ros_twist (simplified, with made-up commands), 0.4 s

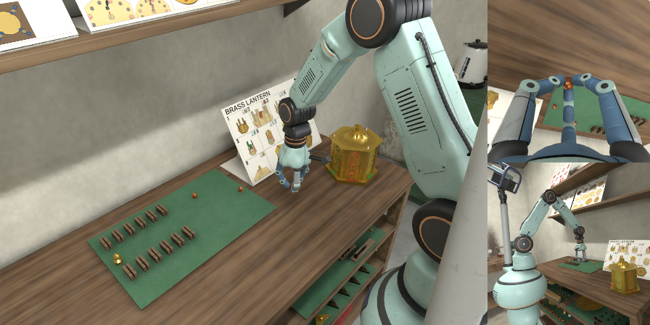R 429 -98 945, 1 0 -100, 16 99 1, 12, tips 0 -15 146, 12 7 146, -13 7 146. Base. Camera -62 533 1587, 61 -55 -57, -69 -72 -5

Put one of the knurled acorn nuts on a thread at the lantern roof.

twist: {linear: {x: -0.046, y: -0.228, z: 0.042}, angular: {x: -0.01, y: 0.02, z: 0.29}}
gripper: {position: 0.000}
thumb: {thumb_x: 0.000, thumb_y: 0.000, thumb_z: 0.000}
index: {index_x: 0.003, index_y: 0.002, index_z: 0.003}
middle: {middle_x: 0.000, middle_y: 0.000, middle_z: 0.000}
cmd_vel: {linear: {x: 0.000, y: 0.000}, angular: {z: 0.000}}
